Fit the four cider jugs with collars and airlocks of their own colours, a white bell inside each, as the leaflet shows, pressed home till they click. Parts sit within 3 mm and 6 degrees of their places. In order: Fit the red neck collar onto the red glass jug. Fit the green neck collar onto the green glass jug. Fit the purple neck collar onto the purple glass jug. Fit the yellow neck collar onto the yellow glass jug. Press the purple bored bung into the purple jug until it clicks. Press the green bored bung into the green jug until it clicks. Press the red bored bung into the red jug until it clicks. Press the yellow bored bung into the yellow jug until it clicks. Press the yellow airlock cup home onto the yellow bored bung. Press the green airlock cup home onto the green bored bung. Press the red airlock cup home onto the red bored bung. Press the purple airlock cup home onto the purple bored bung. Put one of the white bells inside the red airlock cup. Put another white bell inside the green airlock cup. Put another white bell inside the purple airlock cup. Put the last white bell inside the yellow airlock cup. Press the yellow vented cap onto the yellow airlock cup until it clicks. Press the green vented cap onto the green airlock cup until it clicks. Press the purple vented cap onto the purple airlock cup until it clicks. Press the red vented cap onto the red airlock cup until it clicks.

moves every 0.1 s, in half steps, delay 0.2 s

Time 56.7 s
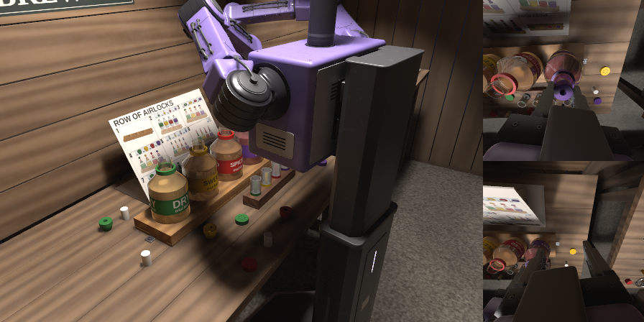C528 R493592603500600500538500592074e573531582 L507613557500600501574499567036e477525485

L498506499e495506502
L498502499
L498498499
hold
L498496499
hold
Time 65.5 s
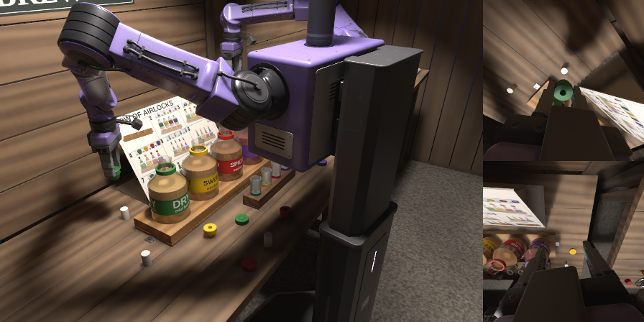C528 R493592604500600500538500592074e573530582 L409623478499600500507500600036e438523413

hold
L503488504
hold
L500498500
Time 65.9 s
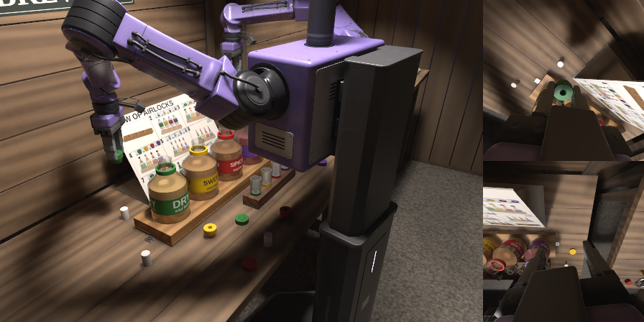C528 R492592604500600500538500592074e573531582 L411616481499600500510500600036e440520413

Le496508495
hold
hold
hold
B499500501
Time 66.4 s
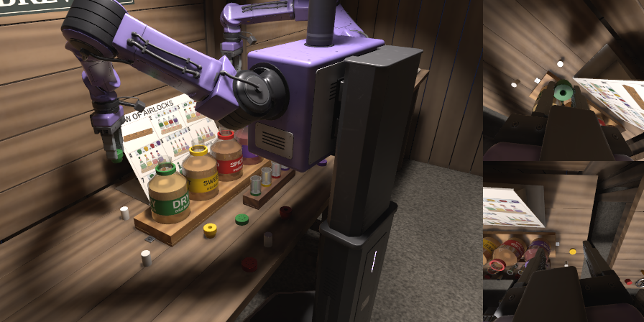C528 R493592604500600500538500592074e573530582 L411616481499600500510500600036e440521412

B491500506
B476500515
B459499525
L506494490 B448499531
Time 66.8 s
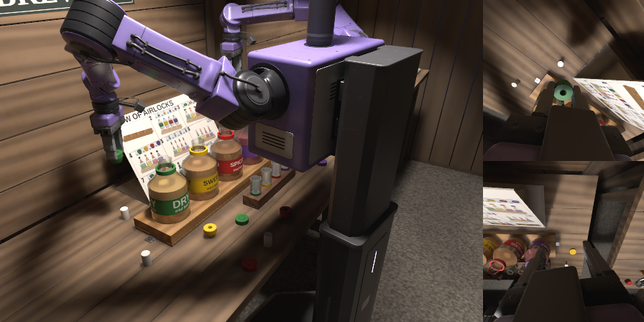C528 R492593602500600499537501593074e574530580 L411616478500600500509500600036e443521408

R508490486 B445498533
R504494493502500501500 B449499530
B460499524
B477500512
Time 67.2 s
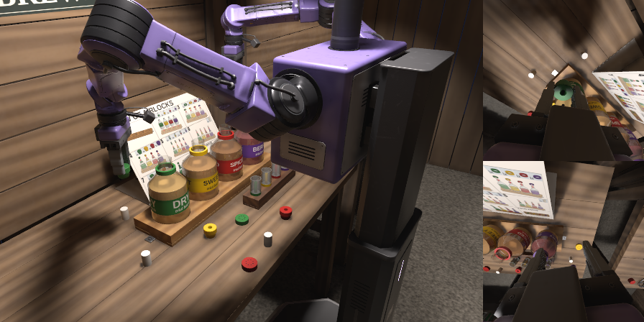C528 R496591582500600500529500596074e579530567 L426615451499600501500499600036e464521384

R494506510 L495504509
hold
R496504507
hold
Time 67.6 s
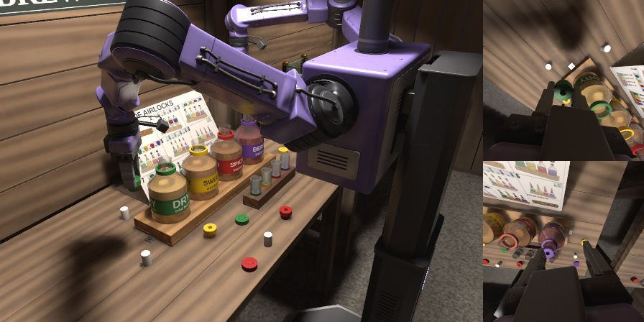C528 R498592575500600500526500597074e581530564 L433616442499600500497500600036e470521379

hold
hold
hold
hold
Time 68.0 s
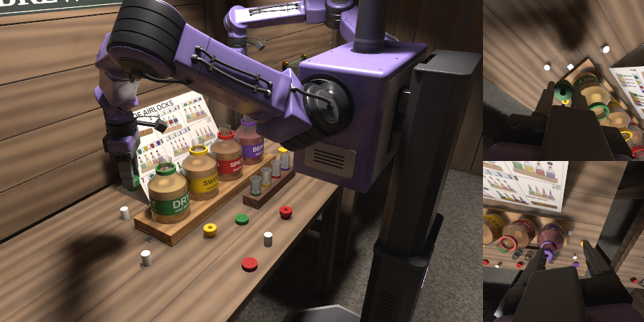C528 R498592575500600500526500597074e581530564 L432616443499600500497500600036e470521379

R504504481 L502486508
R513508457500502500486 L510468515
R522518419500504500500 L519438531
R531530387500506500500 L528416548e521462521
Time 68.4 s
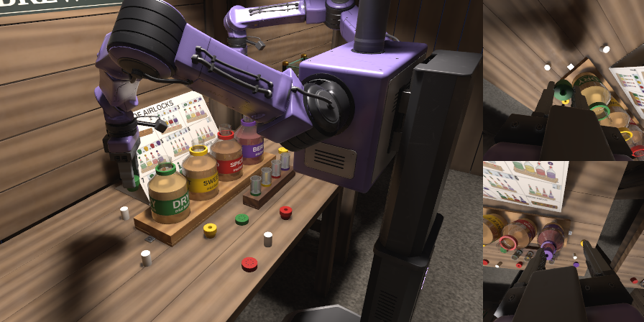C528 R498593574500600500526500597060e581530564 L432615444500600500497500600036e470520379

R535540366500508500500 L535402565e524456531
R540546355500510500500 L542402576e522454542
R540548350498510499500e507486495 L548420586e519458556
R541548349498510499500e495486493 L551448593e513466567
